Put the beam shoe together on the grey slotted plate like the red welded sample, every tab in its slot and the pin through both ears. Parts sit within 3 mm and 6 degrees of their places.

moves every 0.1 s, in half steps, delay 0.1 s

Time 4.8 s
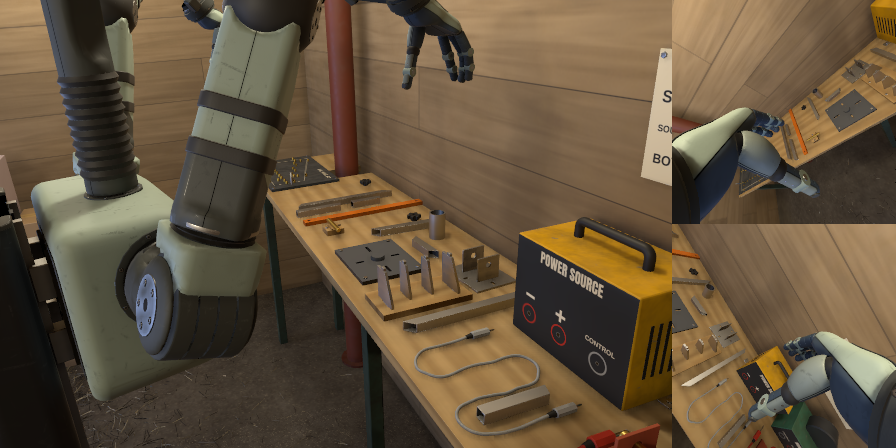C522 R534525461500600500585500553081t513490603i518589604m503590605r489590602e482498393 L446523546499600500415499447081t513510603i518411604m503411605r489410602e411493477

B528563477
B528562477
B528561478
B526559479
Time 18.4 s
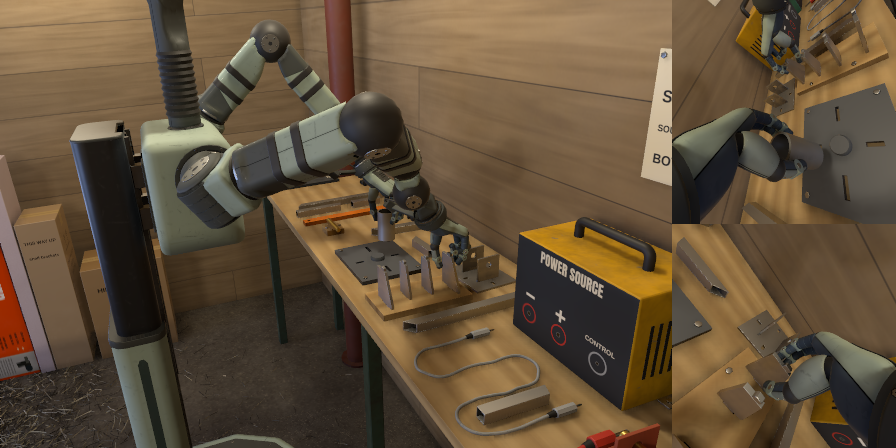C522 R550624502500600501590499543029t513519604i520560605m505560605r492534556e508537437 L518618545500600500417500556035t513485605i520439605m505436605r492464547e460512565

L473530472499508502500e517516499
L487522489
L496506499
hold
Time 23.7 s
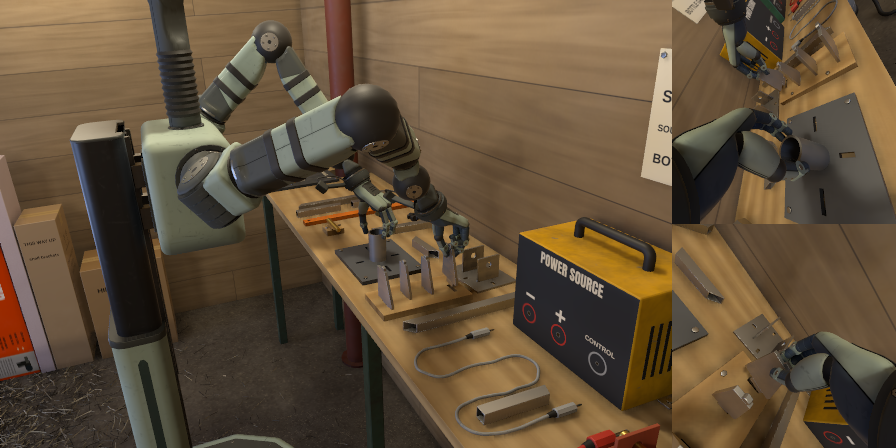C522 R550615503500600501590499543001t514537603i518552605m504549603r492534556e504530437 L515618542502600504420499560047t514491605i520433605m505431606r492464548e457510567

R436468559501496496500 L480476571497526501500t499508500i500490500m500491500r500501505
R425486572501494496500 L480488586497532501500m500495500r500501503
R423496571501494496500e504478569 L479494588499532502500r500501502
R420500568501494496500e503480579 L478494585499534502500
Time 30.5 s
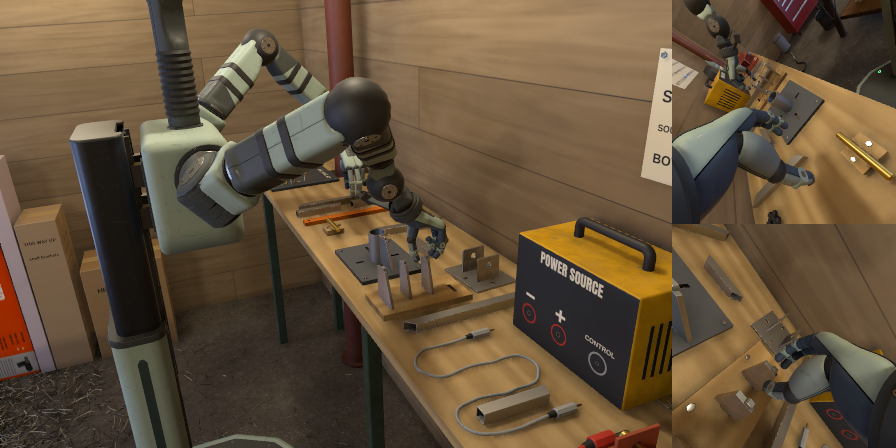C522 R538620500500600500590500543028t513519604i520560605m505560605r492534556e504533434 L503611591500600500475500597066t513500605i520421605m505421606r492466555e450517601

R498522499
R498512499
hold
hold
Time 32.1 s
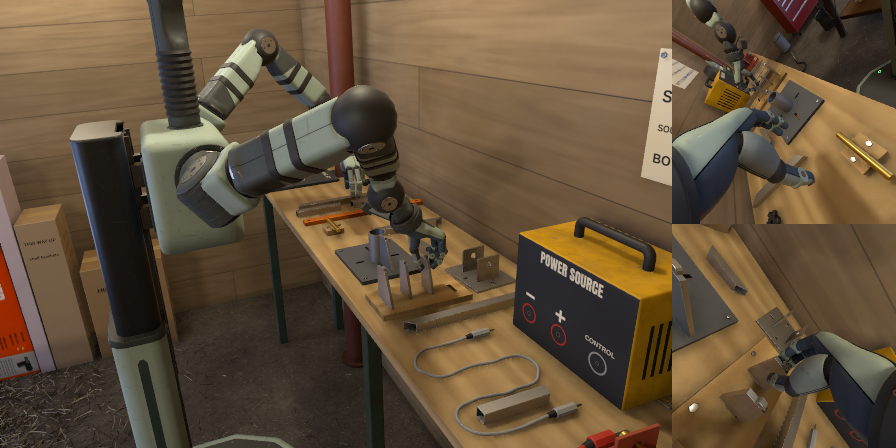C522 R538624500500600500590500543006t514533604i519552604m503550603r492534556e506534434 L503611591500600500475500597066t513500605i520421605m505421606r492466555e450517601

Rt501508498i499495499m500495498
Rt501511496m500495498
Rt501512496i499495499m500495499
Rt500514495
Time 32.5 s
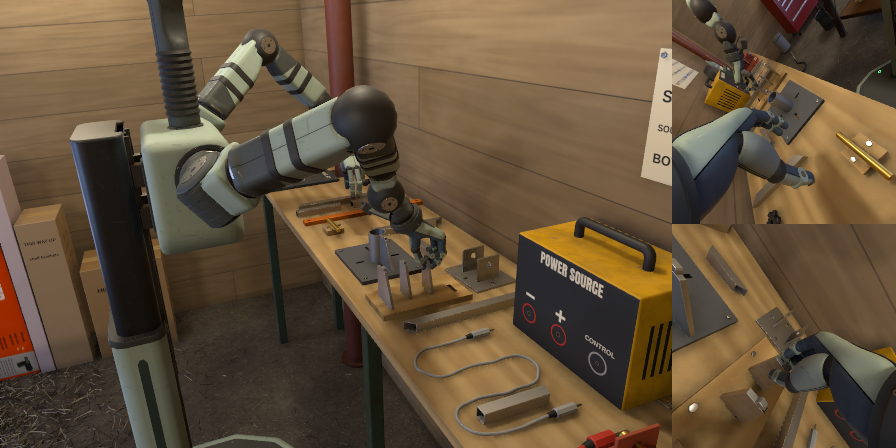C522 R538624500500600500590500543002t514536604i518551604m503548603r492534556e506534434 L503611591500600500475500597066t513500605i520421605m505421606r492466555e450517601

Rt500515494m501495498
Rt500516493m501494497
hold
hold
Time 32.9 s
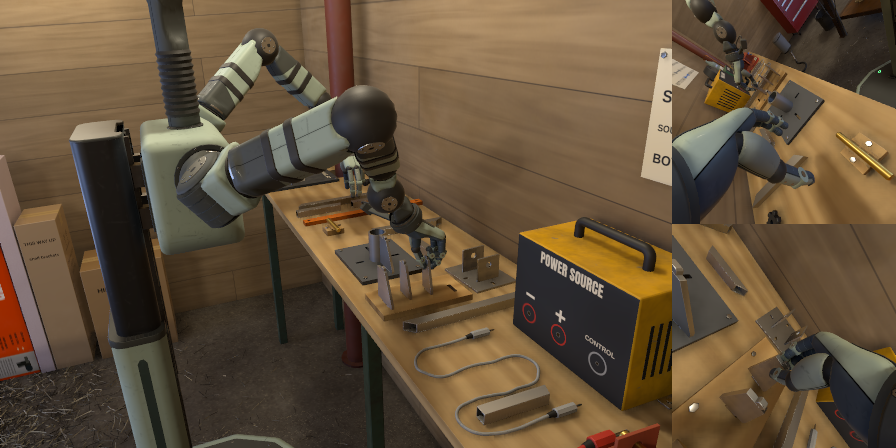C522 R538624500500600500590500543001t514537604i518552605m504549603r492534556e506534434 L503611591500600500475500597066t513500605i520421605m505421606r492466555e450517601

R497502501
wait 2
R498484499
R497466501
R497444501
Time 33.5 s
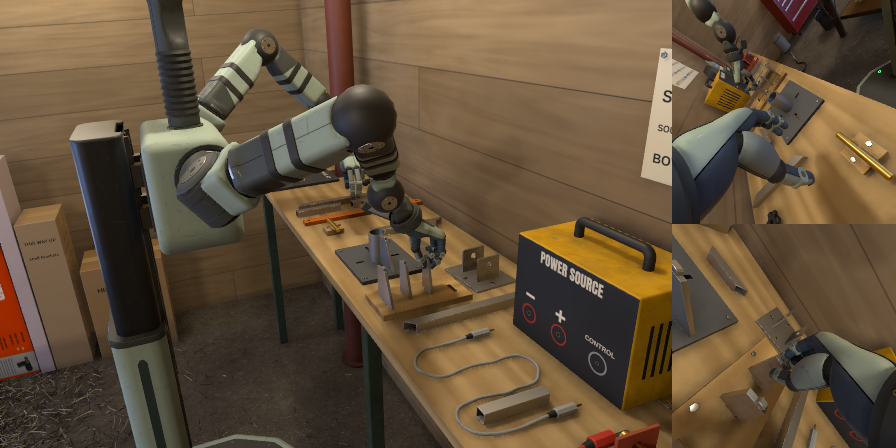C522 R538622500500600500590500543001t514537604i518552605m504549603r492534556e504532434 L503611591500600500475500597066t513500605i520421605m505421606r492466555e450517601

R497422501500500500500e475468485
R496402507500494500500
R493398515500482500500
R490430535500462500500
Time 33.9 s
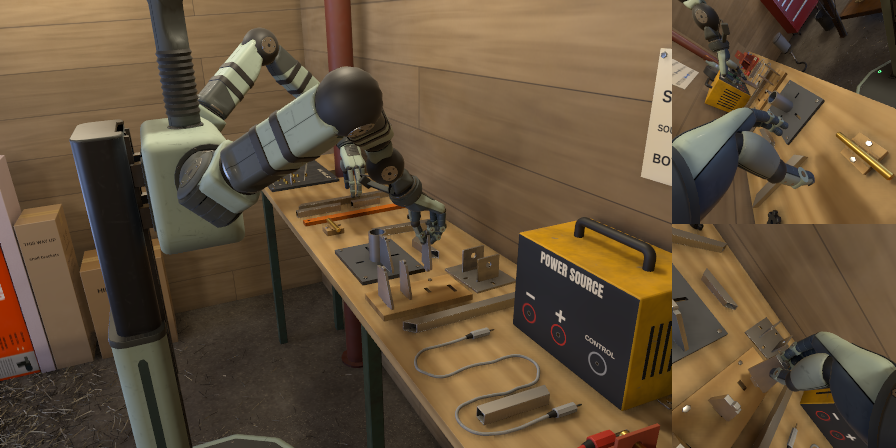C522 R538604501500600500589500546001t514537604i518552605m504549603r492534556e497524430 L503611591500600500475500597066t513500605i520421605m505421606r492466555e450517601

R487472552501444498500
R488496561501436498500
R485502563503434499500
R483500562503434499500
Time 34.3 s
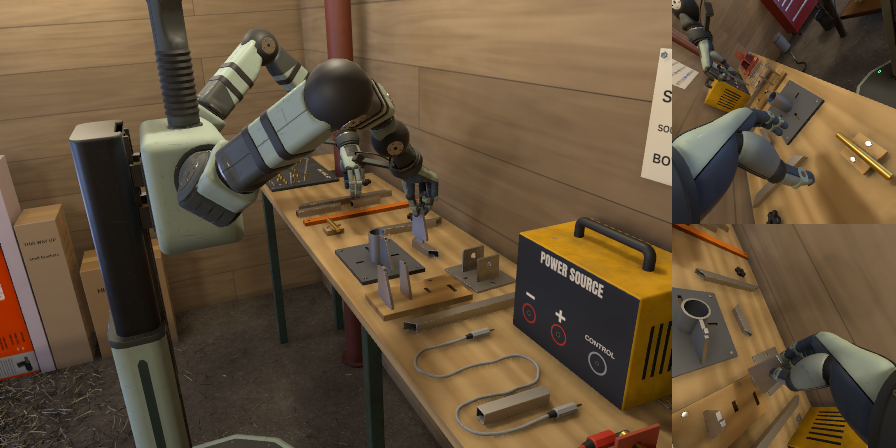C522 R535598513500600501562499579001t514537604i518552605m504549603r492534556e499526432 L503611591500600500475500597066t513500605i520421605m505421606r492466555e450517601

R484500560503436499500
R483500562503434499500
R483500562503434499500e532516551
R484500560504436499500
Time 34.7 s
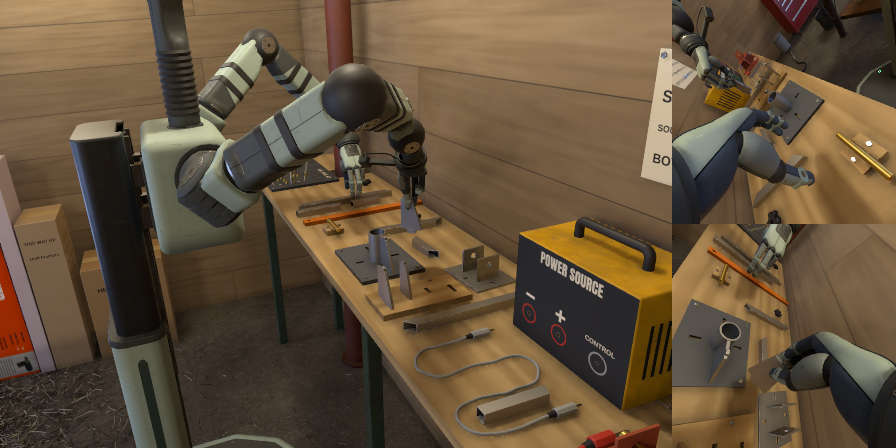C522 R532599527500600503516497599001t514537604i518552605m504549603r492534556e505528441 L503611591500600500475500597066t513500605i520421605m505421606r492466555e450517601

R484502560504434499500
R484504560503434499500
R485512558502440501500
R488538542502456501500
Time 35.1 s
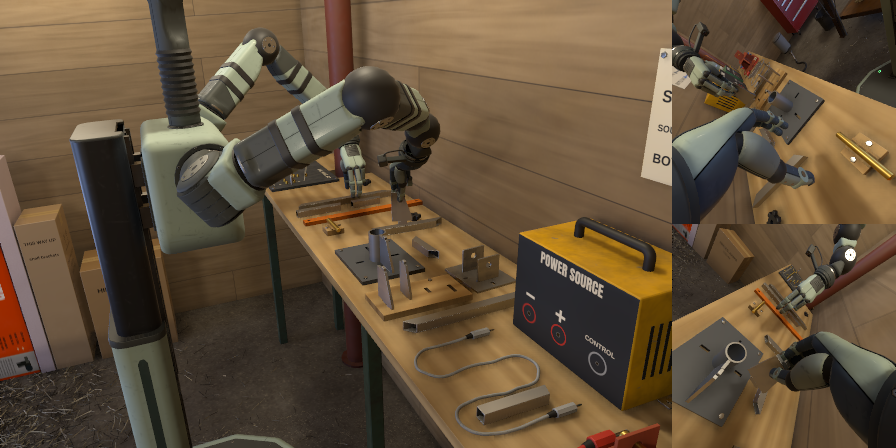C522 R529600540499600504466495594001t514537604i518552605m504549603r492534556e510531458 L503611591500600500475500597066t513500605i520421605m505421606r492466555e450517601

R492562523502472501500
R496566507502488501500
R498562499
R497552497
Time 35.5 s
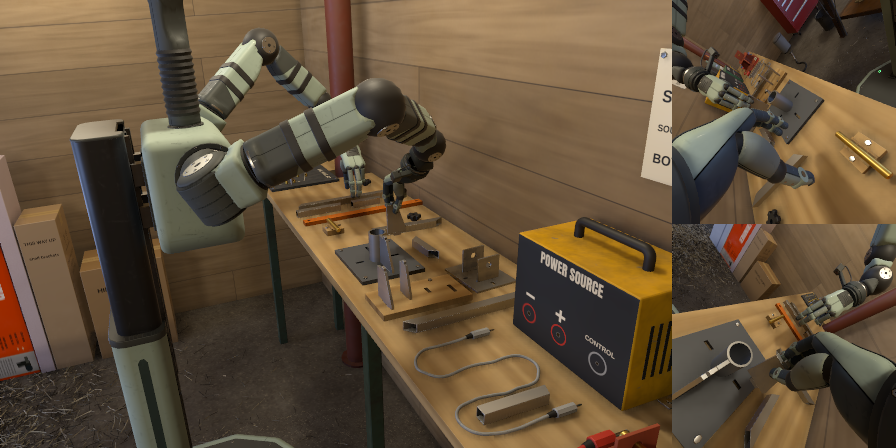C522 R528613546497600505450494586001t514537604i518552605m504549603r492534556e513538466 L503611591500600500475500597066t513500605i520421605m505421606r492466555e450517601

R497540497
R496522499
R498506499501500498500
hold
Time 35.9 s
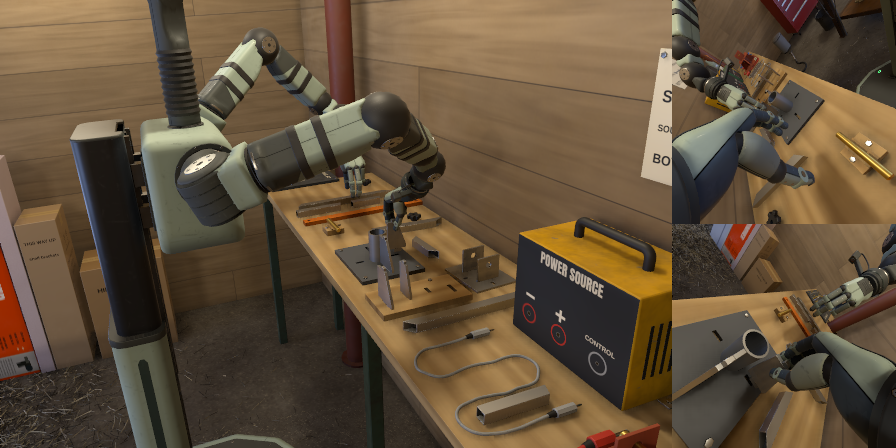C522 R528621545497600505450494586001t514537604i518552605m504549603r492534556e514541467 L503611591500600500475500597066t513500605i520421605m505421606r492466555e450517601

hold
hold
hold
hold
R499496496
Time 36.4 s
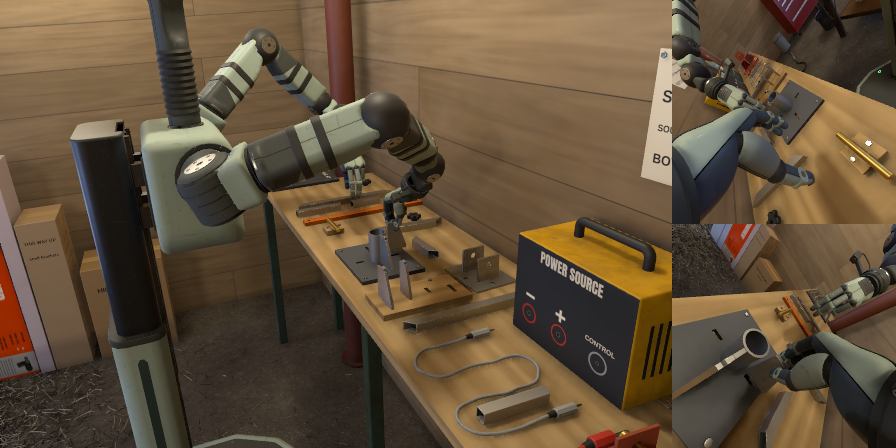C522 R528621545498600505450494586001t514537604i518552605m504549603r492534556e514541466 L503611591500600500475500597066t513500605i520421605m505421606r492466555e450517601

hold
R497498497
hold
hold
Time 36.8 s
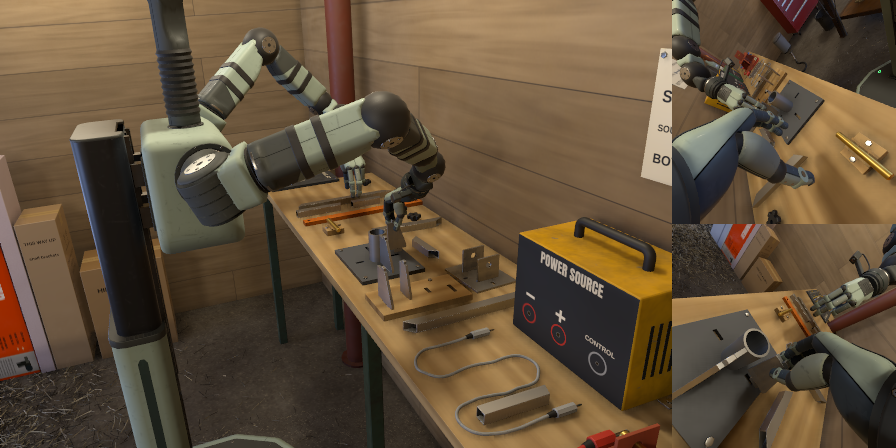C522 R528620545498600505450494586001t514537604i518552605m504549603r492534556e514541466 L503611591500600500475500597066t513500605i520421605m505421606r492466555e450517601

hold
R496502499499496502500
R492506497499492504500
R492506497499490504500
R494506498
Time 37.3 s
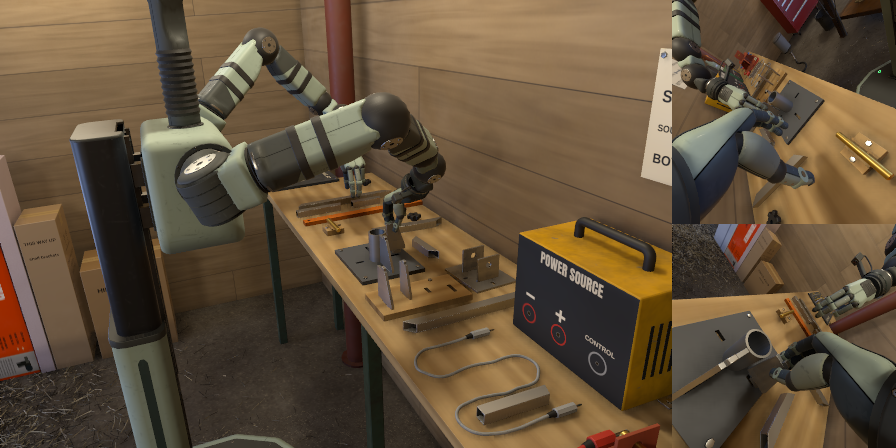C522 R527622545496600504447494584001t514537604i518552605m504549603r492534556e514542468 L503611591500600500475500597066t513500605i520421605m505421606r492466555e450517601

R496508499500498500500
R497510497
R497510497
R497510497
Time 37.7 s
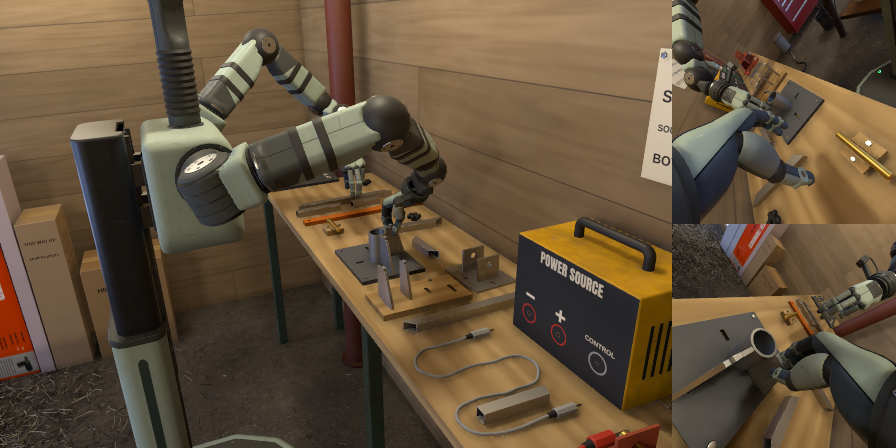C522 R527624545495600504445494583001t514537604i518552605m504549603r492534556e515544468 L503611591500600500475500597066t513500605i520421605m505421606r492466555e450517601

R498508499
R498506499
R499506497
R499498497
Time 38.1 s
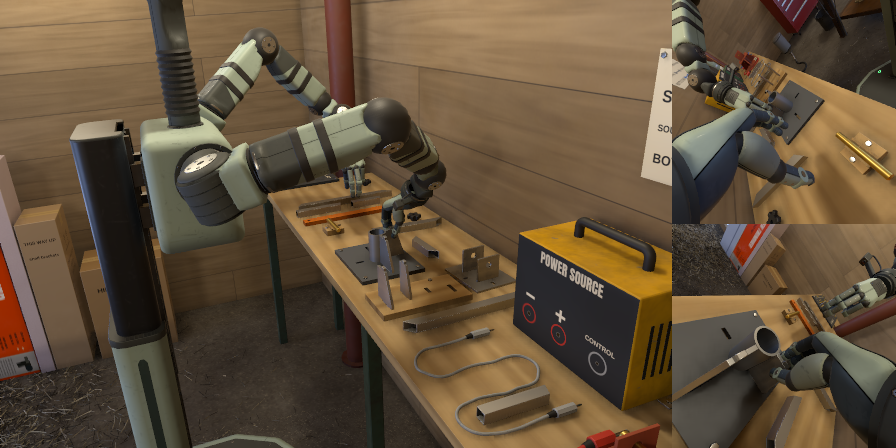C522 R526625545495600504445494583000t514537603i518552605m504548603r492534556e515544469 L502611591500600500475500597066t513500605i520421605m505421606r492466555e450517601

hold
hold
hold
hold
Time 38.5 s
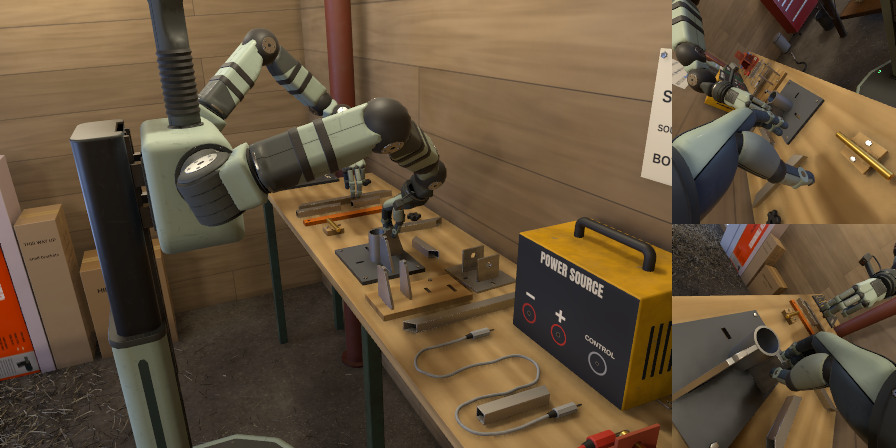C522 R526625545495600504445494583001t514537603i518552605m504549603r492534556e515544469 L503611591500600500475500597066t513500605i520421605m505421606r492466555e450517601

hold
Rt499502499i500496499m500496498
Rt500501500i500499500m500499500
Rt500500499i500501500m500501500
R499496497t500500499
R499486497i500502500m500501500
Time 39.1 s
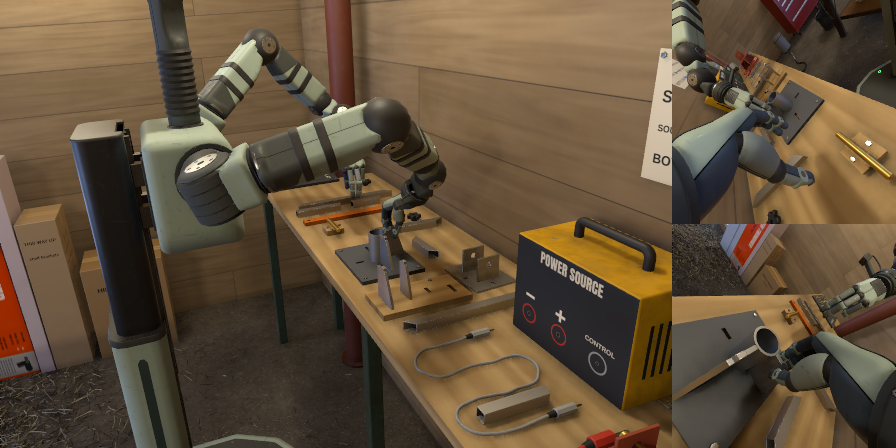C522 R526625545495600504445494583004t515535604i518553605m504549603r492534556e515544469 L503611591500600500475500597066t513500605i520421605m505421606r492466555e450517601

R499470497t500499500m500501500
R497452497500498500500t500496500i499504500m500505500
R497442491500492500500t499487501i501508500m500510501
R498452468500474500500t499486501i501508500m501510501
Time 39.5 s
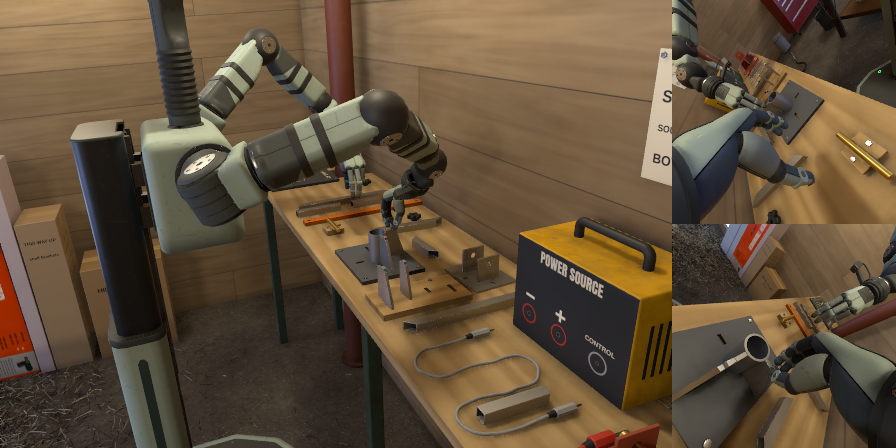C522 R526615544495600504443494582013t514530604i517558605m504555604r492534556e513538467 L503611591500600500475500597066t513500605i520421605m505421606r492466555e450517601

R499474445499454497500t499489501i502505500m501506501
R501490433499444497500t499494500i501501500m501502501
R501500429499440497500i501498500m501500501
R499504426499438497500m501499500
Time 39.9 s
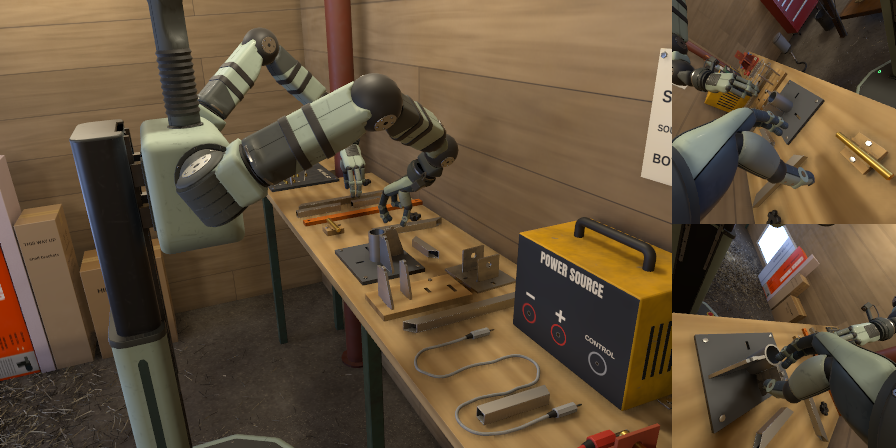C522 R527612530496600502415496553029t513520604i519562605m505561605r492534556e511533469 L503611591500600500475500597066t513500605i520421605m505421606r492466555e450517601

R499502428499440497500
R497502427499438497500i500499500
R497504427499438497500
R499504426499440497500
